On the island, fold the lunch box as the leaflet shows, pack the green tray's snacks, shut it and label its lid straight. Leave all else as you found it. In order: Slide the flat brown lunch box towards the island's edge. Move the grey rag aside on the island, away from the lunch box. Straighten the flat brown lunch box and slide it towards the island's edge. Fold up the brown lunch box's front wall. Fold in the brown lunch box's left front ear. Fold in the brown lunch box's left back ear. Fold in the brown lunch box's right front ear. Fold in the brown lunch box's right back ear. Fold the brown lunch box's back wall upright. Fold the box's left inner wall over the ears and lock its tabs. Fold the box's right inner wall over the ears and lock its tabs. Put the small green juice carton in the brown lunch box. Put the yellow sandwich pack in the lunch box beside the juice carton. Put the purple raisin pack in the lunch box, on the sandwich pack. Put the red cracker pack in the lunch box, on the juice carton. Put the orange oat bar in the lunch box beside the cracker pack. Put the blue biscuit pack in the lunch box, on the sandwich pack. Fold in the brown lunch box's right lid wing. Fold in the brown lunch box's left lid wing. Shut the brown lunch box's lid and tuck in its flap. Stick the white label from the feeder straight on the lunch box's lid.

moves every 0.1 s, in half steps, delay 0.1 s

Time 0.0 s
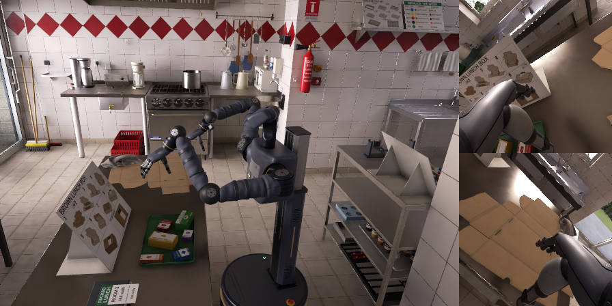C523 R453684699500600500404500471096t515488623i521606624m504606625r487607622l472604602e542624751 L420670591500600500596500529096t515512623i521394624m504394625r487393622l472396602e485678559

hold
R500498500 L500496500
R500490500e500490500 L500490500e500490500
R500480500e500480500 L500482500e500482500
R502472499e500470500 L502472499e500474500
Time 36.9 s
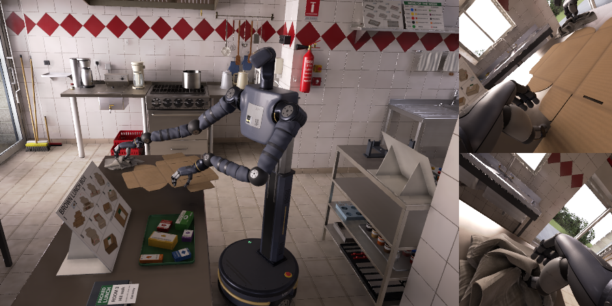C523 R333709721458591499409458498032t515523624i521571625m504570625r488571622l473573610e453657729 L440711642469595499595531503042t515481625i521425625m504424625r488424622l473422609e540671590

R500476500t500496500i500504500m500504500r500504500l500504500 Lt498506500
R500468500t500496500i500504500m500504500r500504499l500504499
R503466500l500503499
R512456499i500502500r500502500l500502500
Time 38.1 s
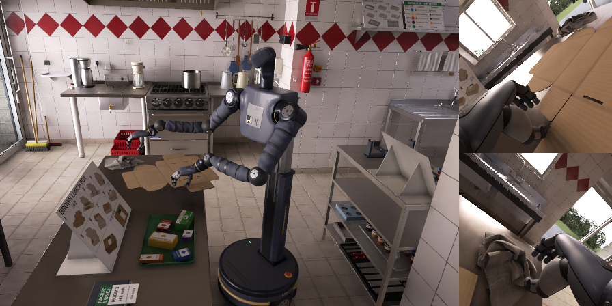C523 R361694726465594496407465487043t514518624i521576625m504576625r488577622l473578609e476663756 L440711642469595499595531503042t515482624i521425625m504424625r488424622l473422609e540671590

R601516522501482487500
R598518522501482487500
R595520521502482486500t501501500
R584526519502482486500t501500500m500499500
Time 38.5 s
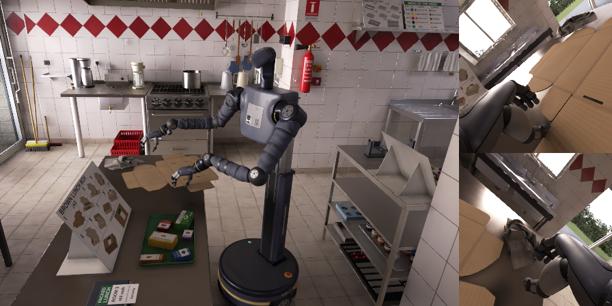C523 R382697731474596494407473474042t515518624i521575625m504576625r488576622l473578609e491658770 L440711642469595499595531503042t515481625i521425625m504424625r488424622l473422609e540671590

R565530516501484487500
R536522509500490490500
R511510502
hold
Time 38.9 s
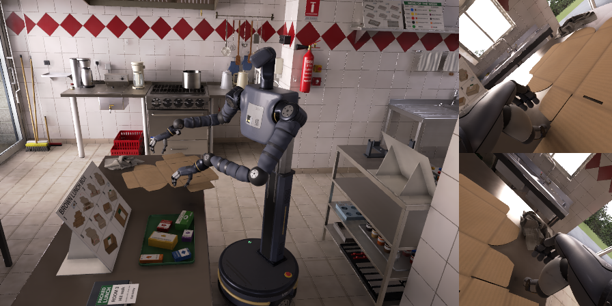C523 R392702733480598493408479467042t515518624i521575625m504575625r488576622l473578609e496654776 L440711642469595499595531503042t515481625i521425625m504424625r488424622l473422609e540671590

R499500498500500500500
hold
R498500497 L501506494 B500500499
R497502495 B499500498
R495502493500498500500 L500506493 B499500495
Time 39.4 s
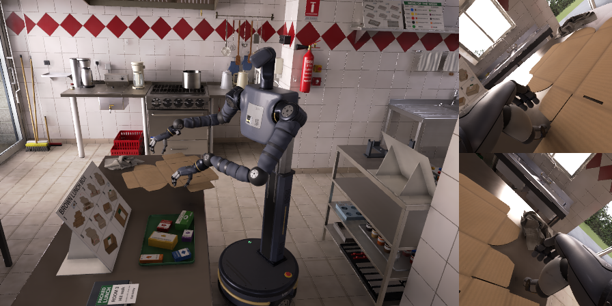C523 R391702733480598493408479467042t515518624i521575625m504575625r488576622l473578609e496654775 L440711642469595500595531503042t515481625i521425625m504424625r488424622l473422609e540671590

R496500491 L500506490500498500500t500505500 B499500493
R495500489500498500500 L499506488 B498500491
R491500484500498500500 L498506487500498500500 B497500490
R488500479500498500500 L499506484500496500500 B497500488
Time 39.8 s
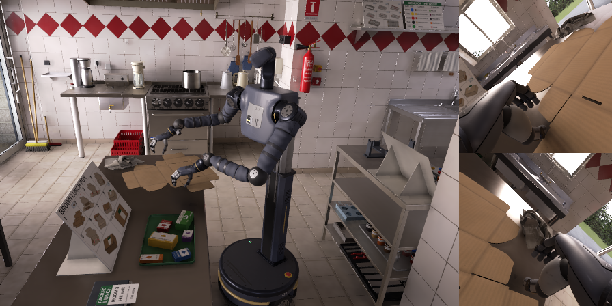C523 R392702735480598493408479468042t515518624i521575625m504575625r488576622l473578609e497655777 L440711643469595500595531501043t512483624i521425625m504424625r488424622l473422609e539670590

R484500474500496500500 L499506481500496500500t503504500 B497500487
R484500470500494500500 L500506478500494500500t504503500 B496500485
R483500465500494500500 L500506476500494500500 B496500484
R481500462500496500500 L500504473501494502500t505502501 B496500482
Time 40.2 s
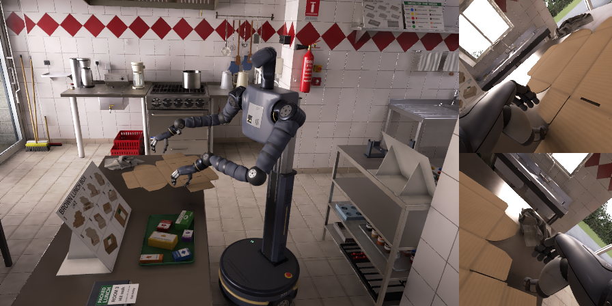C523 R393702736480598494407479468042t515518624i521575625m504575625r488576622l473578609e498655778 L439711645470595500595530501043t513483624i521425625m504424625r488424622l473422609e538670590

R479500459500494500500 L500504468501494502500t505502501 B495500481
R478500454500492500500 L499504467500492500500e506498484 B495500480
R476500451500492500500 L500506466500492500500t505501500e507496483 B495500479
R474500450500494500500 L500504461500492500500t504501500 B494500478
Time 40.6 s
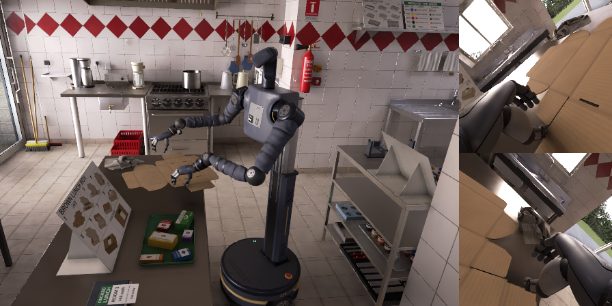C523 R393702738481598494407480469042t515518624i521575625m504575625r488576622l473578609e499657779 L439711646470595500595530500042t515482624i521425625m504424625r488424622l473422609e536670589

R472500446498492501500 L499504460501490502500t503501501 B494500477
R473500443498492501500 L500504458501490502500 B494500476
R471500442500492500500 L499504457500490500500 B494500476
R469500439500490500500 L498504455500490500500 B494500476
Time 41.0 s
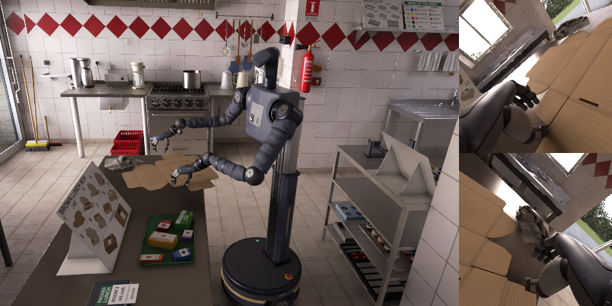C523 R394702739480598494407479471042t515518624i521575625m504575625r488576622l473578609e500660779 L439711647470595500595530499042t516481625i521425625m504424625r488424622l473422609e535669589

R468500437500490500500 L500506454500490500500 B494500476
R468500437500490500500 L501506453500490500500t502501500 B494500475
R471500437500490500500 L501506453500490500500e513496476 B494500475
R469500439498490501500 L500504454501490502500t501502500e513496476 B494500475
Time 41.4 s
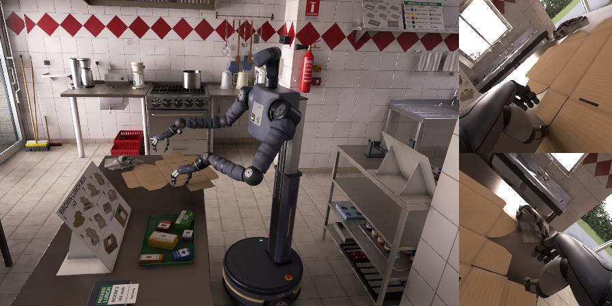C523 R394702740481598494407480470042t515518624i521575625m504575625r488576622l473578609e500662777 L439711647470595500595530499041t516481624i521425625m504424625r488424622l473422609e533669588

R468500437498490501500 L498504452501490502500e514498478 B494500476
R468500437500490500500 L500504451500490500500e515498480 B494500477
R471500437500492500500 L501504453500490500500e515498480 B494500477
R472500439500492500500 L501504453500490500500e516498481 B494500478
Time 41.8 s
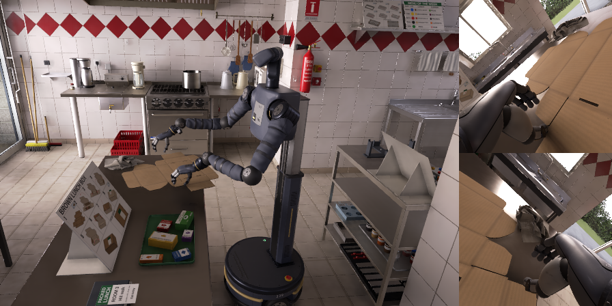C523 R393702740481598494407480470042t515518624i521575625m504575625r488576622l473578609e501663774 L439711647470595501595530499042t516481624i521425625m504424625r488424622l473422609e532668586

R473500441500490500500 L501504456498490501500e516498481 B495500479
R471500442501490502500 L501504456498490501500e516498481 B495500480
R473500443501492502500 L502504457500490500500t499503500e515498480 B495500481
R475500447500492500500 L500504458500492500500 B495500482
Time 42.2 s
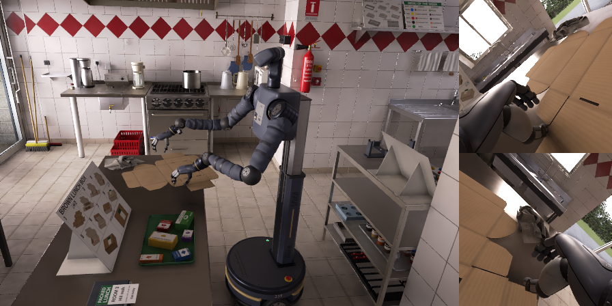C523 R393702739480598494407479470042t515518624i521575625m504575625r488576622l473578609e501664771 L439711647470595500595530500041t517481624i521425625m504424625r488424622l473422609e531667585

R477500450500492500500 L501504460500492500500 B496500483
R480500453498494501500 L502504462500492500500t497503501 B496500485
R482500457498494501500 L502504464500492500500 B497500487
R483500458500494500500 L503504466500494500500 B497500488
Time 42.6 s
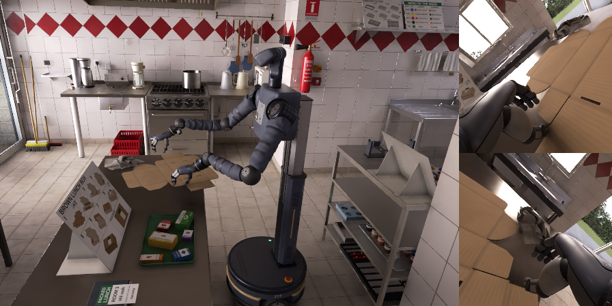C523 R393702737480598493407479469042t515518624i521575625m504575625r488576622l473578609e501663768 L439711646470595500595530501041t517480624i521425625m504424625r488424622l473422609e531667584

R484500463500494500500 L503504469498494501500t496504500 B497500489
R487500468500496500500 L500504473498494501500 B498500491
R488498472500496500500 L503504476t496504500 B499500493
R490502475500496500500 L502504479500496500500t496504500 B499500496
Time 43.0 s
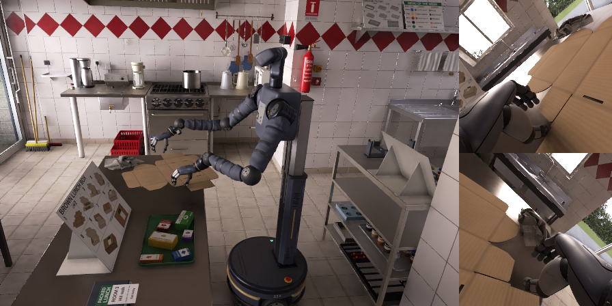C523 R392702736480598493407479468042t515518624i521575625m504575625r488576622l473578609e501662766 L440711644469595500595531501041t515481624i521425625m504424625r488424622l473422609e531666583

R492500479500496500500 L502504482 B499500497
R494500485 L502504486
R498500490 L502504489500498500500
R499500491 L501504492
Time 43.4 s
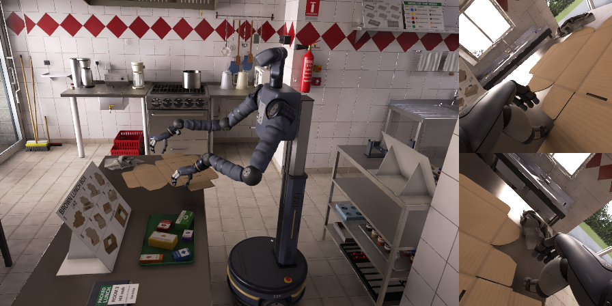C523 R392702733481598493408479467042t515518624i521575625m504575625r488576622l473578609e500662764 L440711643470595500595530503041t514481624i521425625m504424625r488424622l473422609e532666582

R498500494500498500500 L501504492
L501504494t499504500
hold
R499500498
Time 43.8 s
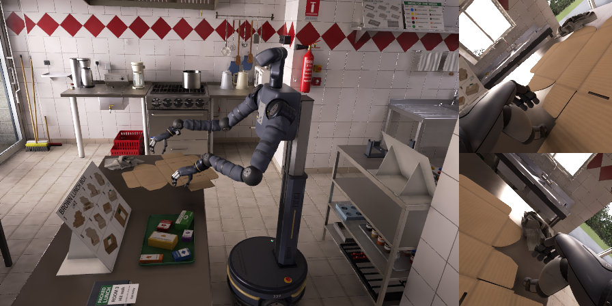C523 R391702732481598493408479466042t515518624i521575625m504575625r488576622l473578609e499662764 L440711642470595500595530503041t515481624i521425625m504424625r488424622l473422609e532666582

R500500500 Lt499504501
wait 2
R496520505 L499502506
R494538509 L496504512t499505500
R494544509 L494504516
